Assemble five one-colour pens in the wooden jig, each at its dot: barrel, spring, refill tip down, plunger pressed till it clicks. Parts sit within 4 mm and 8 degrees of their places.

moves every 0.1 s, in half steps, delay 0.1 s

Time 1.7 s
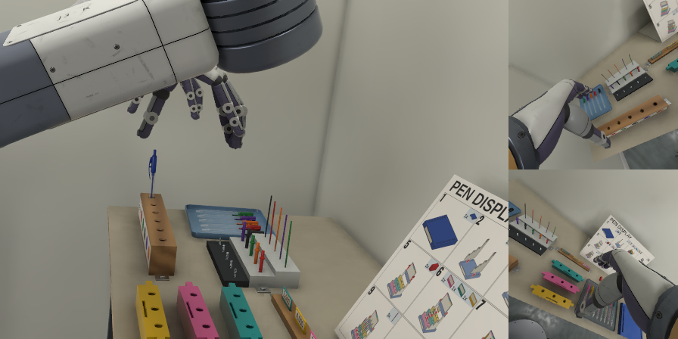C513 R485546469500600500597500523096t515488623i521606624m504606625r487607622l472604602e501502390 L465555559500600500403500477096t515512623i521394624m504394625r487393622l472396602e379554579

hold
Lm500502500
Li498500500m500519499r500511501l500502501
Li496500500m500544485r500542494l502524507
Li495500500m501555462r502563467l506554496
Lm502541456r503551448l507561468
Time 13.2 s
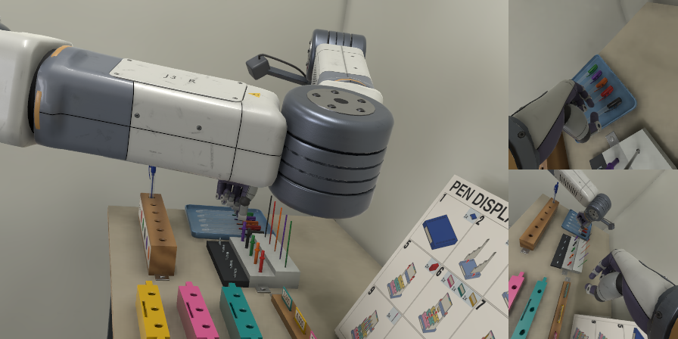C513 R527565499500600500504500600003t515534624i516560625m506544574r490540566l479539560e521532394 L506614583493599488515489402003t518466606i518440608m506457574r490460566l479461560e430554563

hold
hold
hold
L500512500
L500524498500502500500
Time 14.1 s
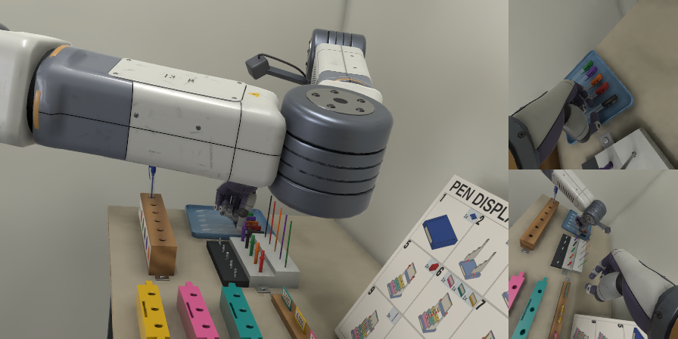C513 R527565498500600500504500600003t515534624i516560625m506544574r490540566l479539560e521532394 L506618583493599489514490402003t518466606i518440607m506457574r490460566l479461560e430556562

L499514506i500499501
L498508512
L498504510
hold
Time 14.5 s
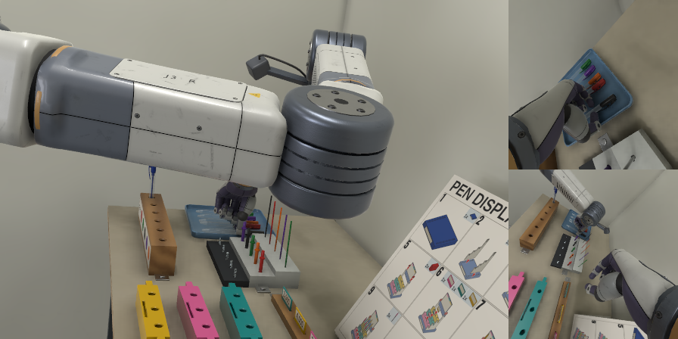C513 R527565499500600500504500600003t515534624i516560625m506544574r490540566l479539560e521532394 L506620583493599489514490402003t517466606i518440607m506457574r490460566l479461560e430557561

hold
hold
hold
Lt500496500i500504501
hold
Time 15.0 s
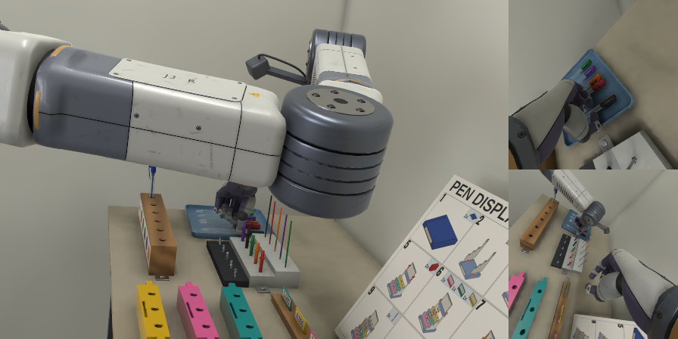C513 R527565499500600500504500600003t515534624i516560625m506544574r490540566l479539560e521532394 L506620584493599489514490402003t518466606i518441607m506457574r490460566l479461560e430557561

Lt500496500i500505500
Lt500502500i500501500
Lt500499498i500502498m500500499r500500499l500500499
Lt501496497i501504497m500500497r500500497l500500497
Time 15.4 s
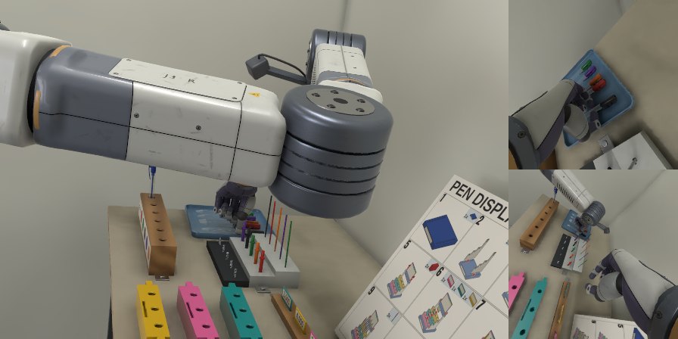C513 R527565499500600500504500600003t515534624i516560625m506544574r490540566l479539560e521532394 L506620584493599489514490402000t517465607i518443608m506457574r490460566l479461560e430557561

hold
Lt501494498i501505498m500500497r500500497l501500497
L500492498500500498500m500500497r500500497l501499498e495490507
L500478500501500496500m500500497r500500497l501499498
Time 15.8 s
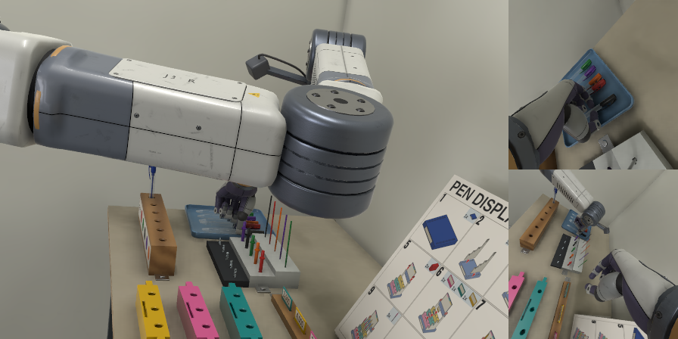C513 R527565499500600500504500600003t515534624i516560625m506544574r490540566l479539560e521532394 L506620584493599489514490402000t518464606i519444607m506457570r490460563l479461556e430557561

L498454502504498488500i501506497m500500497r500500497l500500498
L494432499506498477500
L488416496510496467500m500500497r500500497l500500498
L487410496510496463500
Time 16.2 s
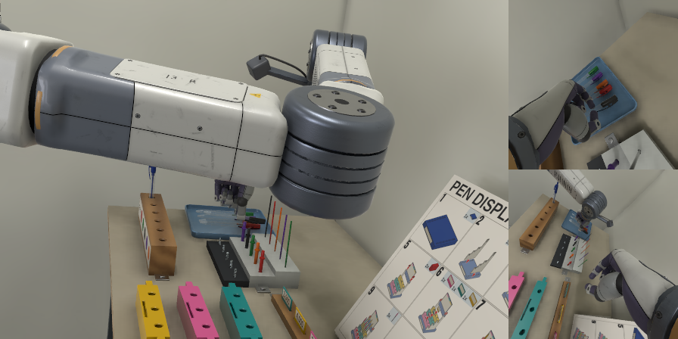C513 R527565499500600500504500600003t515534624i516560625m506544574r490540566l479539560e521532394 L506610584504600492514491401000t518463606i519444608m506457567r490460560l479460554e426554566

L483414491510498461500m500500497l500499498
L478424486509498459500m500499498r499499498l500499498e431488535
L471440479509498459500e430490531
L466454474509500461500
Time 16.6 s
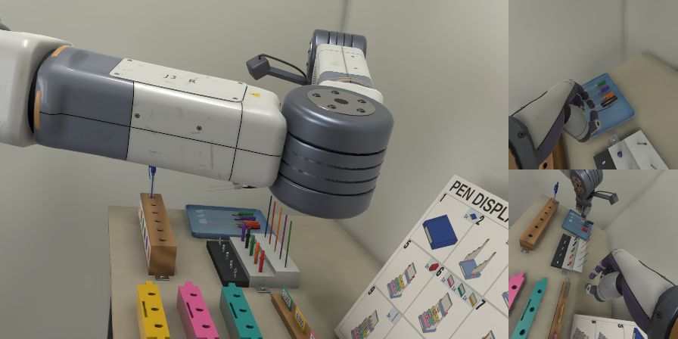C513 R527565499500600500504500600003t515534624i516560625m506544574r490540566l479539560e521532394 L503594582531595499514495401000t518463606i519444608m506456564r490459557l478459552e412552574

L461470467509500461500m500499499r500498499l500499499
L458480463509500459500
L456486460507500459500
L454488458507502459500
